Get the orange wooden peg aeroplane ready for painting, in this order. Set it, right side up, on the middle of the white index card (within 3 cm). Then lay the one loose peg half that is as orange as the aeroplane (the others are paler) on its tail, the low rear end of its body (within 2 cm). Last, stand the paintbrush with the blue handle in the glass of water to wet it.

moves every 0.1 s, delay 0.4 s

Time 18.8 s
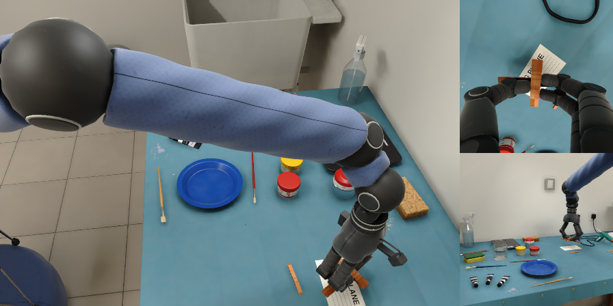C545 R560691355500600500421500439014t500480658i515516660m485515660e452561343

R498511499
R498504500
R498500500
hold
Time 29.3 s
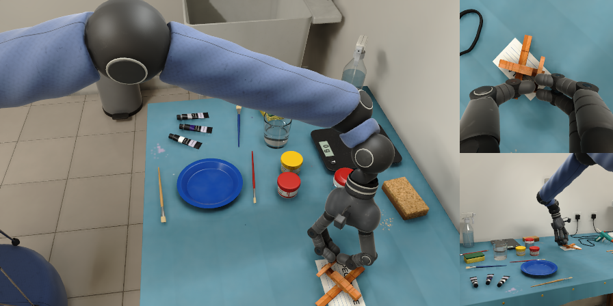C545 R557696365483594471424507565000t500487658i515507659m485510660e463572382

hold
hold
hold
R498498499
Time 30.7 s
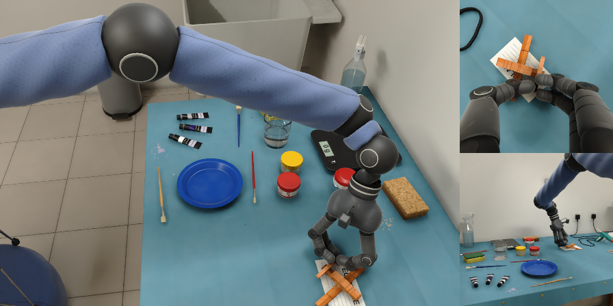C545 R557699366479592468423505563000t500487658i515507659m485510660e464578390

hold
hold
hold
hold
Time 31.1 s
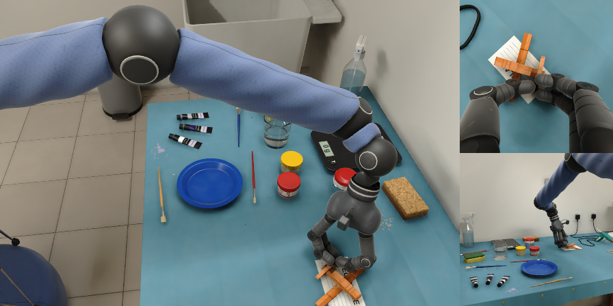C545 R557700365479592468423505563000t500487658i515507659m485510660e464578389

hold
Rt500501500m500498499
R498497500t500499500m500499500
Rt500498500i500502500m500502500
Rt500497500i500503500m500503500
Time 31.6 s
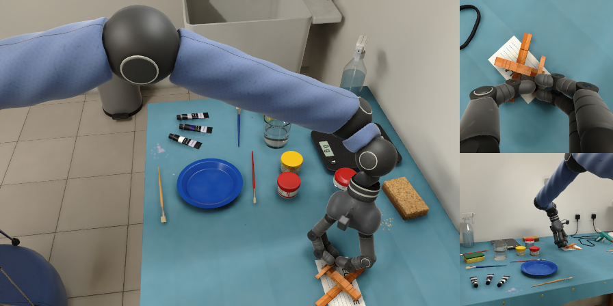C545 R557700366479592468423505563000t500487658i515507659m485510660e464578389

R498498500t500494500i500509500m500507500
Rt500494500i500511501m500508500
hold
hold
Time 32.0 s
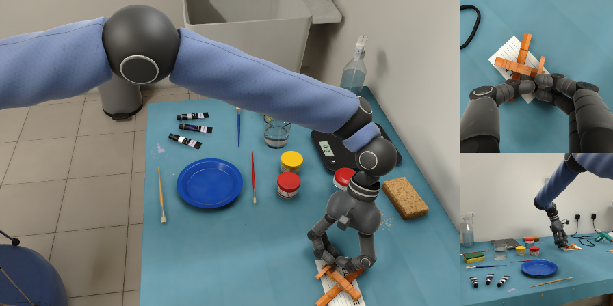C545 R557700366479592468423505563000t500486659i515507659m485510660e464578389

hold
Ri500501500
hold
hold
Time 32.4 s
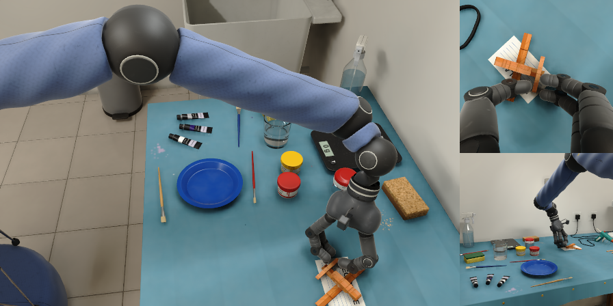C545 R557700366479592468423505563015t500480659i515517659m485518660e464578389

hold
R498489500
R498479500
R498466501
R496459503501499500500
R492455512501498499500
R487457523501496498500
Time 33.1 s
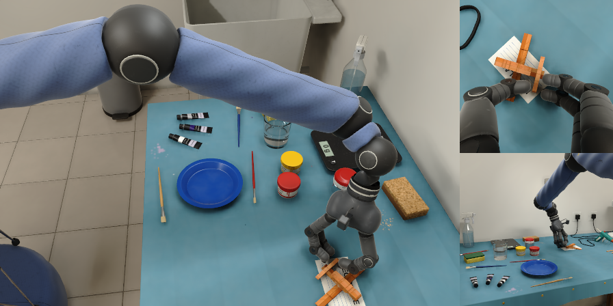C545 R557699366479592468423505563018t500479659i515519660m485519660e464578389

R481468537502493498500
R476483546503492497500
R475494550504491497500
R475498551504491497500
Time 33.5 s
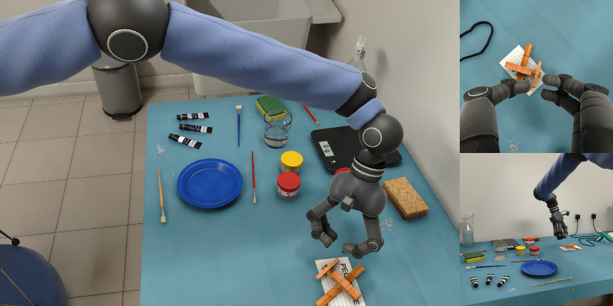C545 R556684368481593469422505562018t500479659i515519660m485519660e460566389

R475498551504491497500
R475498552505491497500e495490494
R475497552505491498500e496493495
R474498551505491498500e497494498
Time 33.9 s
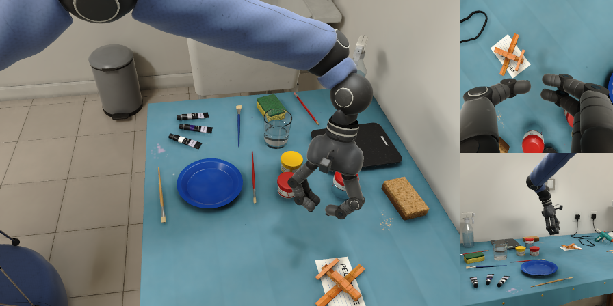C545 R549675383487595470416506555018t500479659i515519660m485519660e454549385

R475498551505491498500e496494501
R475499550506491498500
R475498551506490498500
R474498551506490498500e502503501
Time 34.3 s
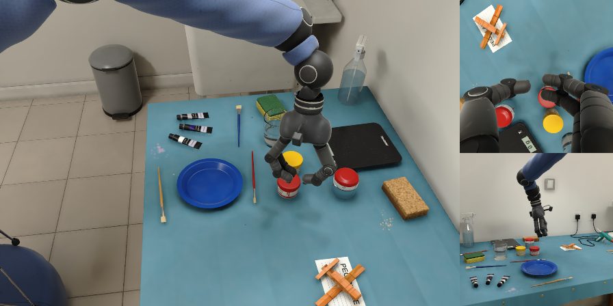C545 R538675407497597475409508542018t500479659i515519660m485519660e450542382

R474498552506491499500e506509499
R475499550506491499500e505508503
R476499550506491498500e503504510
R475498551505491498500e502504512
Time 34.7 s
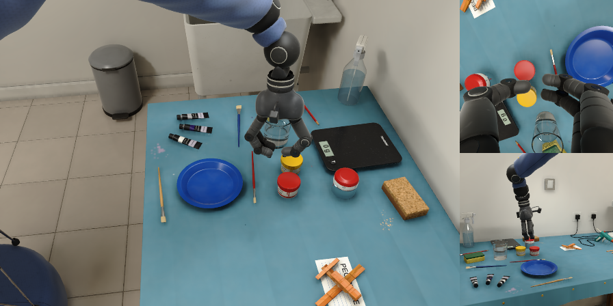C545 R528675429503598481405509529018t500479659i515519660m485519660e447537382

R475498550505491499500e508513506
R477500548506491499500e509515506
R480504542506492500500e507512510
R483507535505494500500e504509514
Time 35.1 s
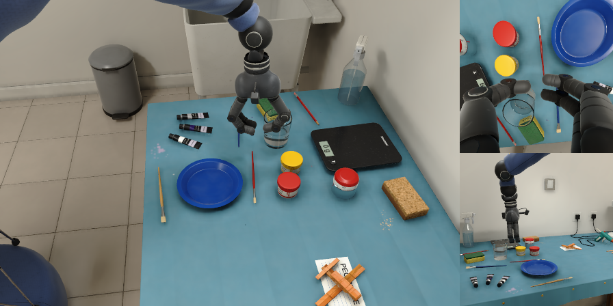C545 R518675451508599489402510517018t500479659i515519660m485519660e447538384

R488513523503496500500e506512511
R493516512
R497511504501499500500
hold
